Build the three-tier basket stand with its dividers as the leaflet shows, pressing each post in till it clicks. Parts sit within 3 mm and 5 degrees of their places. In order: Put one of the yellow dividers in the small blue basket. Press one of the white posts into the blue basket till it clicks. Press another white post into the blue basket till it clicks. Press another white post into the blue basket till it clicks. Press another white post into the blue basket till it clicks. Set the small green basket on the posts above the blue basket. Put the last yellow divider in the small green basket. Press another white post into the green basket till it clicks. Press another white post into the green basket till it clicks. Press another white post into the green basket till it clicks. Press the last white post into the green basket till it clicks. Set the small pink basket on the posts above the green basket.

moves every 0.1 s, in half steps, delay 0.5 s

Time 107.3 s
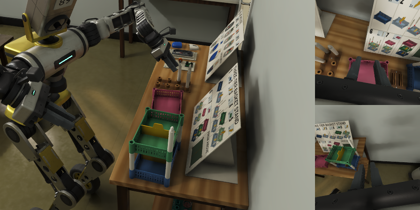C538 R457631398576564508510501401015e353623417 L532681558564576488482500402032e479652635

L514538587500496500500e436526521
L510534569
L506528544
L503518522
L501508508
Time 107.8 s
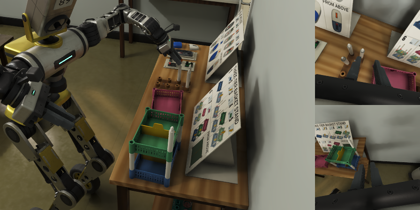C538 R457631398576564508510500401015e353623417 L539690586564577497496500400032e459660646

hold
hold
L502502500
L506512499
L512524498
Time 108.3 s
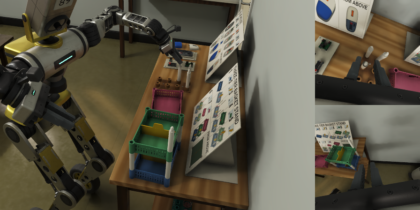C538 R457631398576564508510500401015e353623417 L541697599564577498497500400032e451662648

L516538498
L516548498
L512550498
L508546499
L504538499
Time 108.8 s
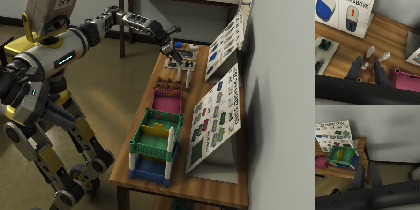C538 R457631398576564508510500401015e353623417 L542700599564577498497500400032e452662648

L502530500
L500518500
hold
hold
L500498500500500500468
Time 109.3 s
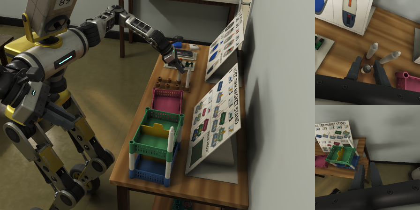C538 R457631398576564508510500401015e353623417 L545712599564577498497500400032e455660647

hold
hold
hold
hold
hold
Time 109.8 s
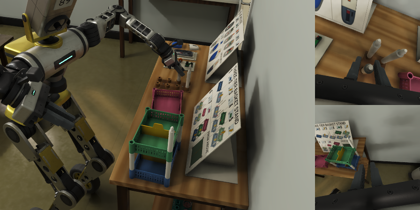C538 R457631398576564508510500401015e353623417 L545714599564577498497500400028e456660647

L500484500
L500466498e494510501
L497460496
L496462488
L492470469
L486472445500502500500
L481470424500506500500
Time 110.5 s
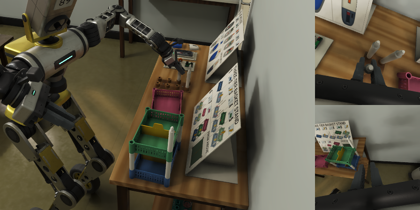C538 R457631398576564508510500401015e353623417 L545710599564577498497500400016e455661647

L481464410500510500500
L484460403500512500500
L488458401500512500500
L492458398500514500500
L494460398500516500500
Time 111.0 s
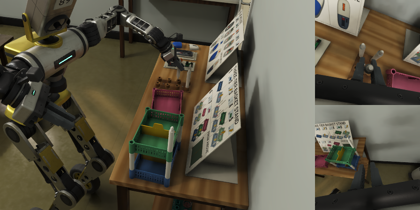C538 R457631398576564508510500401015e353623417 L542701588564577497495500400016e460660645

L498460399498516500500
L502460399498516500500e566462436
L504460398500516500500e561458433
L504462398500516500500e554456428
L504464398500516500500
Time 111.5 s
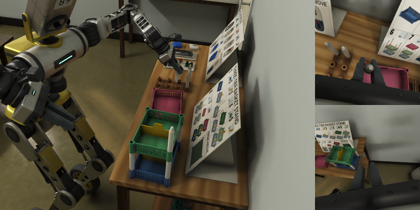C538 R457631398576564508510500401015e353623417 L539691561563577489483501401016e479653635

L503466396500516500500
L503468395498516500500
L503472395498516500500
L502472397500516500500
L500472397500514500500e520474412
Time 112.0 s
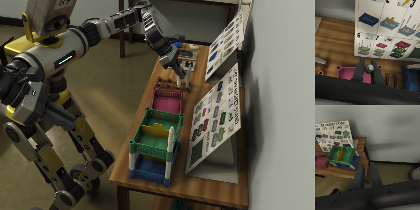C538 R457631398576564508510500401015e353623417 L539680534561577480469500405016e495642616

L497472395498512498500e514474411
L497474395498512498500
L496478400500510500500
L495482406500506500500
L493484424
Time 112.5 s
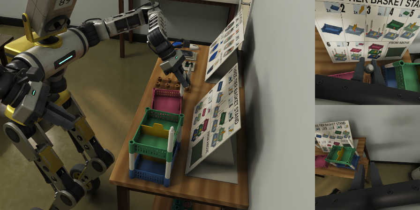C538 R457631398576564508510500401015e353623417 L540672506557577472456500410016e503635593

L494492446
L498508472
L501522490
L502520500
hold
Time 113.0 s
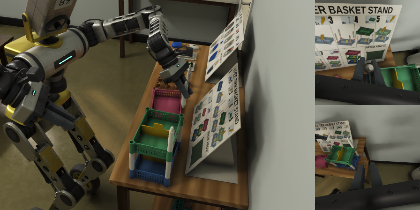C538 R457631398576564508510500401015e353623417 L538667480555577468450500414016e504631570

hold
hold
L498500502
L496504503
L496506503
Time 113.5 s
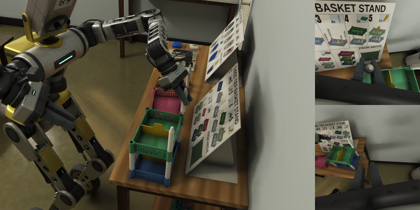C538 R457631398576564508510500401015e353623417 L538670477555577468450500414016e504633566

L498510500
L500512500
L500512500
L500512500
L500512500
L500512500
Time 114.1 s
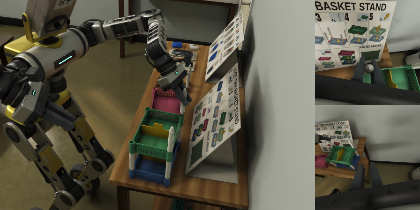C538 R457631398576564508510500401015e353623417 L538671477555577468450500414016e504633567

L500512500
L498512500
L500512500
L500514500
L500520500
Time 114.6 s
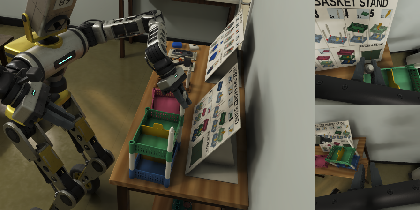C538 R457631398576564508510500401015e353623417 L538674477555577468450500413016e505635567

L500524500
L500528500
L500532498
L502502498500500500500
hold
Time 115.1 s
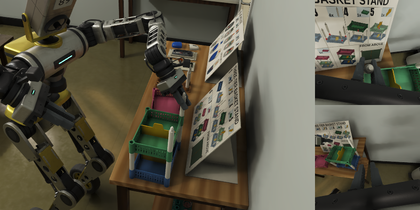C538 R457631398576564508510500401015e353623417 L538675477556576467450500414016e505635567

hold
L500502500500500500500
L500502500
hold
L500502500502500502510
hold
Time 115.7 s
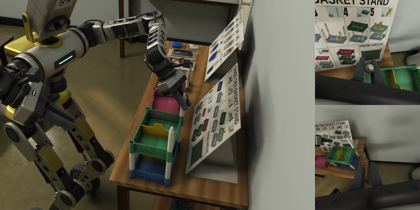C538 R457631398576564508510500401015e353623417 L538675477556576467450500414016e505636567

L500500500
hold
hold
L500498500
L498494500
L489484506
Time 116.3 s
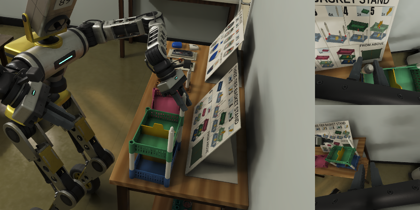C538 R457631398576564508510500401015e353623417 L538676477555577468450500414026e505636567

L480474513
L471464520
L463462527
L459472540
L462488558500496500503
L473502581500494500500
L485514597500492500500
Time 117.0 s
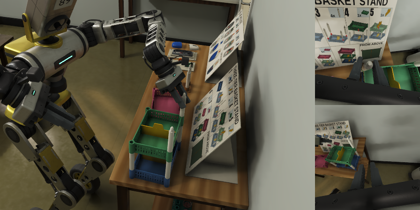C538 R457631398576564508510500401015e353623417 L535672479556577468450500414026e505633569

L503518605500492500500e489512596
L519518606500492500503
L529516607500490500500
L533518604500488500500
L533520602500488500500
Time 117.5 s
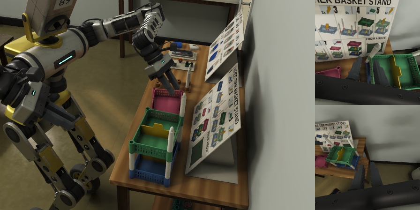C538 R457631398576564508510501401015e353623417 L526667495557576469452500412029e504632585

L535522602502490500500
L535524602502490500500
L534526600500488500500
L532528600500488500500
L532532600500490500500
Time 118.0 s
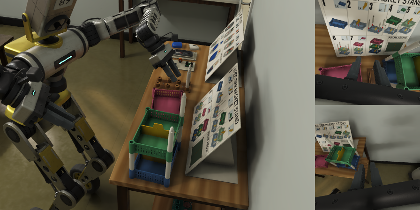C538 R457631398576564508510501401015e353623417 L532672523560576474460500408032e497639611

L532536598500490500500
L530538599500490498500
L528540597500492498500
L525542593500494500500
L524544583500496500500
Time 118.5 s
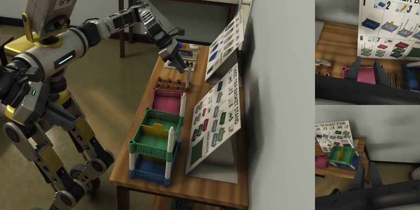C538 R457631398576564508510501401015e353623417 L541679550562576480469500405032e484650631

L518542570
L513536549502498500500e471514512
L508526527e484512504
L505514509
hold
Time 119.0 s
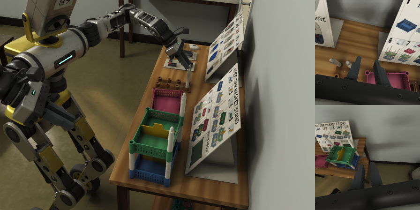C538 R457631398576564508510500401015e353623417 L548689575564575484476500403032e468656642

hold
hold
L504512499
L510526497498500500500
L514540496
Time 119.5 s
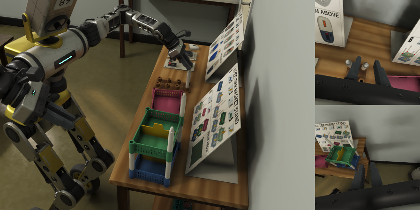C538 R457631398576564508510500401015e353623417 L551697585564575485477500403032e465658644

L513548494
L512550496
L508548497
L502540500
L500530500
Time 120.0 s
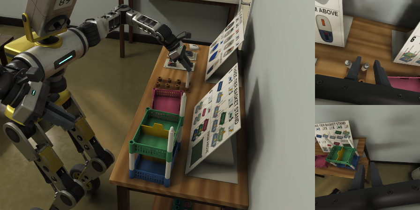C538 R457631398576564508510500401015e353623417 L553700584564575485477500403032e466658643

L500516500
hold
hold
L500498500500500500468
hold
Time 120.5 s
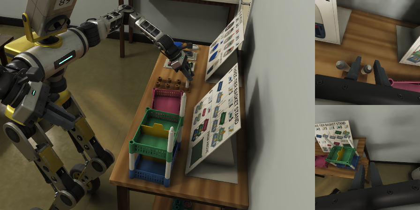C538 R457631398576564508510500401015e353623417 L555712583564575485477500403032e469657642

hold
hold
hold
hold
L500482500
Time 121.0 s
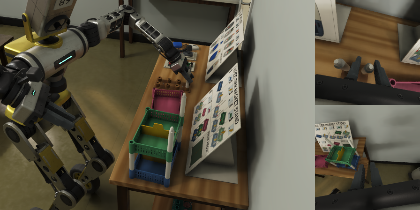C538 R457631398576564508510500401015e353623417 L555714583564575485477500403016e469657642

L500462500
L497450496
L494446489
L485442466500502500500
L475442441500504500500
L467444422500506500500
L461446413500510500500
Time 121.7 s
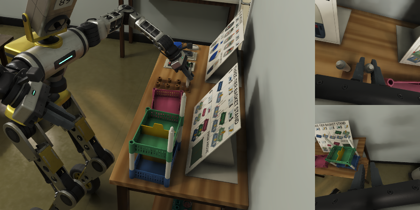C538 R457631398576564508510500401015e353623417 L555708583564575485477500403016e468657642

L459450407500512500500
L458452405500512500500e549472461
L458456403500514500500e551464458
L458456401500514500500
L456460401500514500500
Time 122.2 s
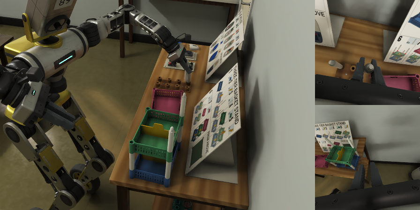C538 R457631398576564508510500401015e353623417 L548693570564575482474500404016e474655639

L456462401500516500500
L455464399500516500500
L457466399498516500500
L457468397498516500500e537456420
L455470397500516500500e532456415
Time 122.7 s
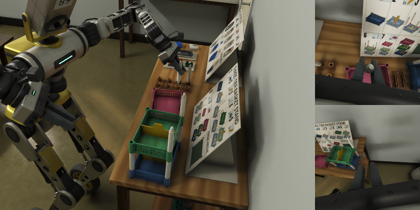C538 R457631398576564508510500401015e353623417 L537681544561575475462500407016e488646626

L455472397500518500500e526460410
L455474397500518500500e520466410
L455478395498516500500e515470407
L455480395498516500500e509474404
L457484395500516500500e502478403
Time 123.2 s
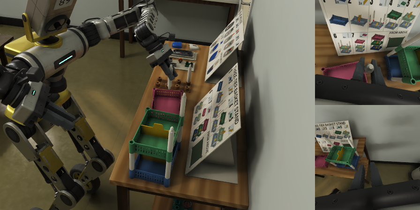C538 R457631398576564508510500401015e353623417 L525672517557575466449500414016e499635605

L457488395500514500500e496484402
L457492393500514500500e490488400
L457492393498512500500
L457496395498512498500
L459500395498510498500
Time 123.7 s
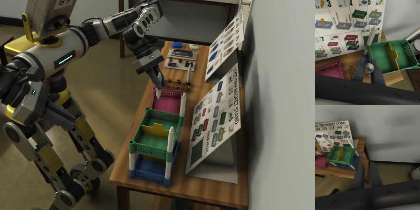C538 R457631398576564508510500401015e353623417 L513666489551575458437500423016e503627579

L461502396500508500500
L464506402500506500500
L470508419
L479508440
L489516467
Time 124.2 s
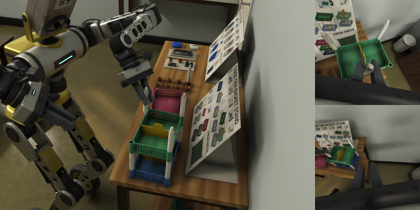C538 R457631398576564508510500401015e353623417 L501664460546575453428500430016e498626552

L499526490
L502520500
hold
L500500500
hold
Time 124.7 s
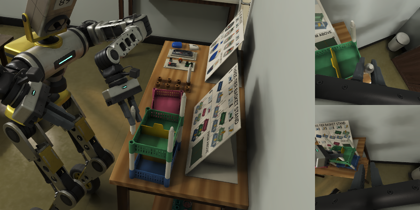C538 R457631398576564508510500401015e353623417 L493666439544575451426500433016e490628534

hold
L500502502
L500506502
L500510500
L500512500
L500512500
L500512500
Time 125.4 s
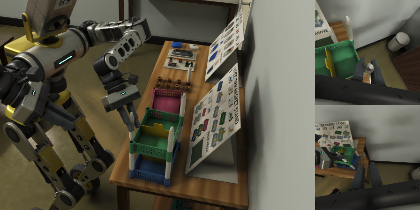C538 R457631398576564508510500401015e353623417 L493669439544575451426500433016e490629534

L500512500
L500512500
L500512500
L500510500
L500510500
